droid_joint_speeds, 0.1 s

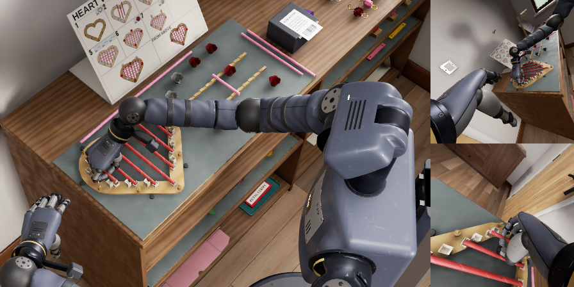R joints 37 24 -25 68 57 -66 -44, 636 -205 24, 5 -1 -100, 62 78 2, 0, tips 17 37 105, 19 54 107, 6 45 62, -10 43 56, -22 42 51. L joints 71 18 -46 45 108 -81 -70, 658 71 249, -2 -41 -91, -5 91 -40, 96, tips 15 12 123, 21 -106 124, 4 -106 125, -13 -107 122, -28 -104 102. Torso joints 709. Camera 296 711 1621, 3 -56 -83, -99 -14 5

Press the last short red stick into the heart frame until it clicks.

[-0.03, 0.01, 0.01, 0.03, 0.00, 0.02, 0.00, 1.00, 0.011, 0.001, 0.007, 0.000, 0.000, 0.000, 0.000, 0.000, 0.000, 0.000, 0.000, 0.000, 0.000, 0.000, 0.000, -0.03, 0.04, 0.00, 0.12, 0.00, 0.02, 0.06, 0.00, 0.000, 0.000, 0.000, 0.000, 0.000, 0.000, 0.000, 0.000, 0.000, 0.000, 0.000, 0.000, 0.000, 0.000, 0.000, -0.001]
